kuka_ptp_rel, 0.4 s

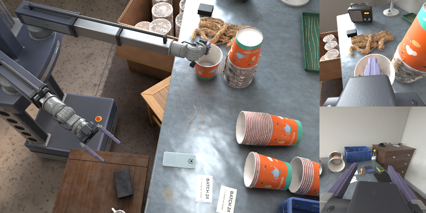R joints 28 2 8 0 -6 0, 622 -475 1127, 88 -47 -10, -47 -88 0, 80. L joints -10 217 225 -54 -83 85, 940 210 1012, 25 77 -58, 95 -31 0, 0. Torso joints 663. Camera 951 -836 2199, -14 47 -87, 98 18 -6

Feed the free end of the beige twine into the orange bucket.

L: PTP_REL {A1 3.38, A2 -15.0, A3 -15.1, A4 0.35, A5 5.37, A6 -3.93}
